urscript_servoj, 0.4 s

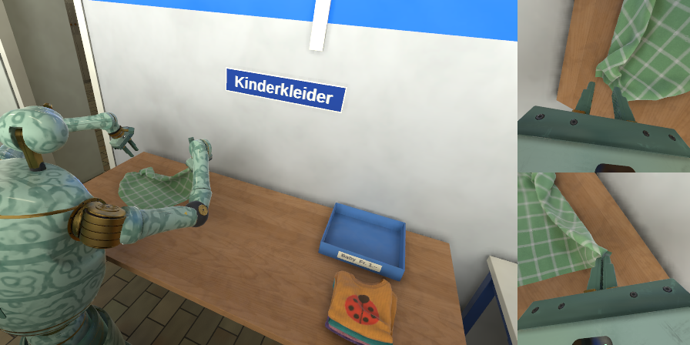R joints 75 21 -38 78 85 -98 -7, 699 -124 959, 47 41 -78, 87 -38 32, 2. L joints 109 44 -95 78 111 -74 -32, 685 263 948, 41 -19 -89, -91 -9 -40, 32. Torso joints 233. Base. Camera -298 -842 1665, 80 33 -51, 41 -91 6
servoj([1.3174, 0.3641, -0.6632, 1.3606, 1.4893, -1.7131, -0.1198]) # right
rq_move(251) # right
servoj([1.8959, 0.7643, -1.6645, 1.3548, 1.9305, -1.2981, -0.5538]) # left
rq_move(181) # left
set_torso([0.233])
set_base([0.000, 0.000, 0.0000])

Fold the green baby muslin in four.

servoj([1.3178, 0.3647, -0.6630, 1.3620, 1.4896, -1.7138, -0.1183]) # right
servoj([1.9776, 0.7466, -1.7691, 1.5180, 1.9294, -1.3728, -0.1342]) # left
set_base([0.000, 0.000, -0.0003])
